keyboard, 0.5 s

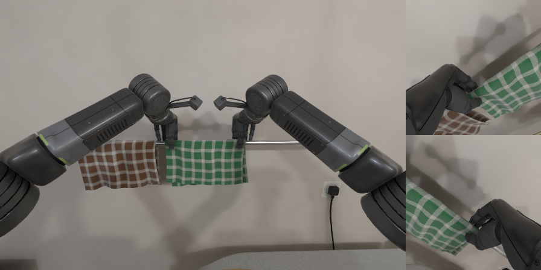R 116 176 569, -2 97 26, -9 -26 96, 11, tips 15 31 125, 21 58 126, 4 57 127, -13 56 123, -28 52 109. L -100 175 562, 1 97 26, -2 26 -97, 11, tips 15 -32 125, 22 -59 128, 3 -58 127, -12 -59 122, -28 -53 109. Base. Head 0 14. Camera 1536, 0 25 97, 100 0 0

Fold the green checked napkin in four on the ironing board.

R> r6 s1 x11 L> r6 s1 x11
